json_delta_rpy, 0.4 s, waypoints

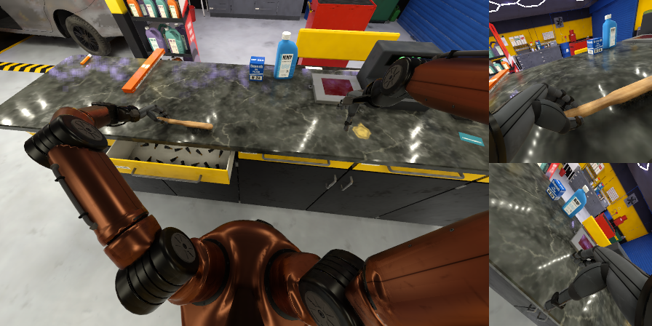R 493 -262 197, 0 0 -100, 100 0 0, 81, tips 13 -10 103, 18 89 104, 3 90 105, -11 90 102. L 571 429 39, 8 -63 -78, -99 2 -12, 16, tips 12 -25 104, 18 -52 105, 3 -54 105, -11 -51 102. Camera 49 8 563, 53 6 -84, 12 -99 0

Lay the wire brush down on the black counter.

{"right": {"position": {"x": 0.2, "y": 0.0, "z": -0.1}}, "left": {"position": {"x": 0.4, "y": 0.2, "z": 0.3}, "rotation": {"roll": 0.2, "pitch": 0.0, "yaw": 0.1}, "grip": 0.52, "thumb": {"thumb_x": 0.7, "thumb_y": 17.0, "thumb_z": 0.2}, "index": {"index_x": 0.1, "index_y": -18.1, "index_z": 0.1}, "middle": {"middle_x": 0.0, "middle_y": -16.3, "middle_z": 0.1}, "ring": {"ring_x": 0.0, "ring_y": -21.3, "ring_z": -0.9}}}
